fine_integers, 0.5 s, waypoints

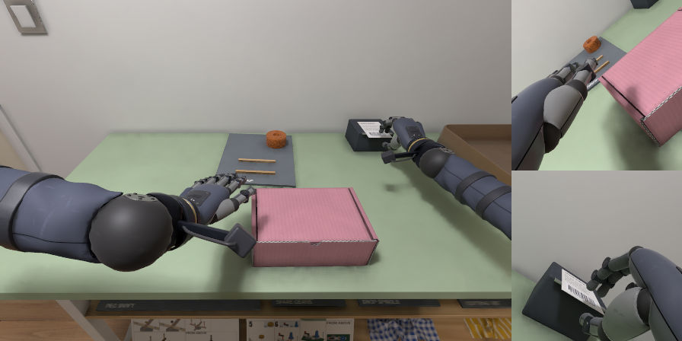R 801 -439 891, 75 -4 -66, 66 -3 75, 28, tips 15 25 124, 24 68 125, 6 68 125, -10 40 66, -22 39 60. L 442 35 915, 22 -15 -96, -93 27 -26, 30, tips 55 -104 74, 27 -143 97, 4 -153 102, -18 -145 97, -40 -123 85. Base. Head -3 36. Camera 137 -5 1268, 80 -4 -59, -5 -100 0
80051,-43862,89114,17525,16712,7544,2754,1495,2522,12402,2395,6767,12525,627,6786,12502,-981,4032,6584,-2161,3931,5963,44157,3487,91450,-18037,24322,-3956,2953,5541,-10370,7425,2658,-14348,9697,393,-15299,10214,-1776,-14477,9732,-4013,-12301,8490,0,0,0,-488,6357

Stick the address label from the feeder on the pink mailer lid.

80674,-44048,88677,17518,16685,7541,2675,1503,2610,12449,2402,6792,12530,627,6692,12503,-983,4033,6593,-2141,3934,5973,44149,3499,91455,-18037,24324,-3958,2958,5544,-10353,7465,2652,-14330,9731,397,-15302,10208,-1754,-14455,9754,-4022,-12301,8486,3,0,0,-491,6357
